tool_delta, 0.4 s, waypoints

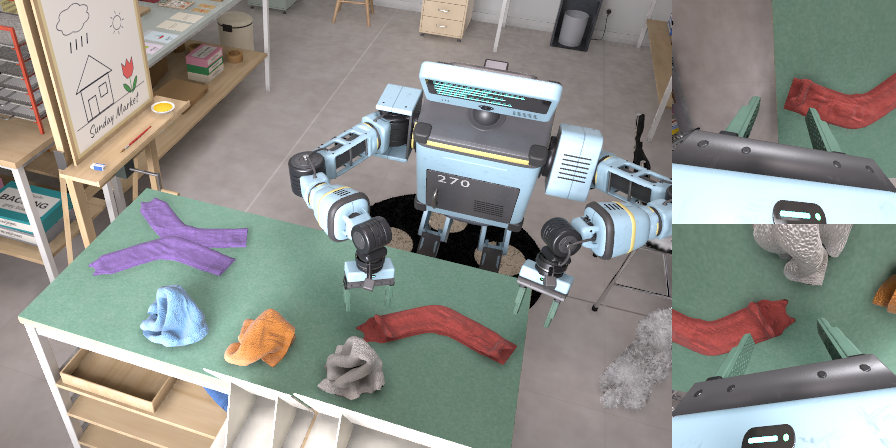R 117 1105 1071, 2 100 -6, -99 1 -16, 88. L 500 1070 1012, -14 96 -23, -84 1 54, 64. Base. Camera 2019, 2 63 78, 100 -4 0

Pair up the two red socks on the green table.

R489465550505492486503 L500500500 B500500500
